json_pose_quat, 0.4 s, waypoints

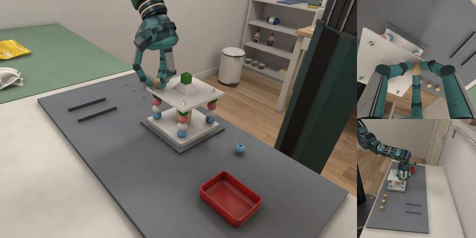R 476 253 153, 0 -1 -100, 69 -72 1, 20, tips 0 -18 151, 15 9 151, -16 9 151. Base. Camera 426 834 429, -1 -83 -56, -100 -2 5
{"arm": {"position": [0.476, 0.253, 0.153], "rotation": [0.004, 0.929, 0.371, 0.000], "gripper": 0.020, "thumb": [0.000, -0.018, 0.151], "index": [0.015, 0.009, 0.151], "middle": [-0.016, 0.009, 0.151]}, "base": [0.000, 0.000, 0.000]}

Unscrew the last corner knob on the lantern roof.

{"arm": {"position": [0.475, 0.252, 0.153], "rotation": [0.003, 0.881, 0.473, 0.000], "gripper": 0.024, "thumb": [0.000, -0.021, 0.152], "index": [0.017, 0.010, 0.152], "middle": [-0.018, 0.011, 0.152]}}
